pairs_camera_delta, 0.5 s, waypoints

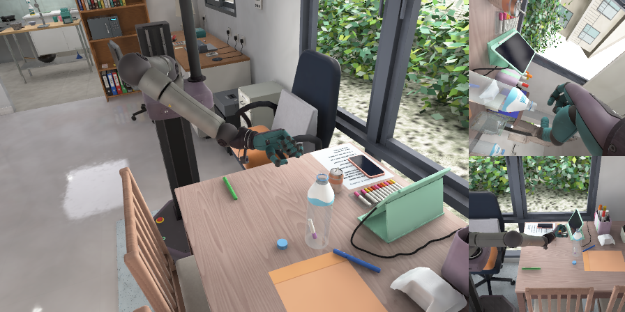R 171 13 910, 45 57 -69, 88 -42 23, 15, tips 17 26 107, 17 68 108, 7 43 74, -10 40 66, -21 39 59. Camera 780, -8 -84 -53

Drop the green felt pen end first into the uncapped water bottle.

position x=-77 y=+19 z=+108 rotation rx=+32.4 ry=-9.9 rz=+13.9 grip=+1 thumb thumb_x=+0 thumb_y=+0 thumb_z=+0 index index_x=+0 index_y=+1 index_z=+0 middle middle_x=+0 middle_y=+0 middle_z=+0 little little_x=+0 little_y=+0 little_z=-1
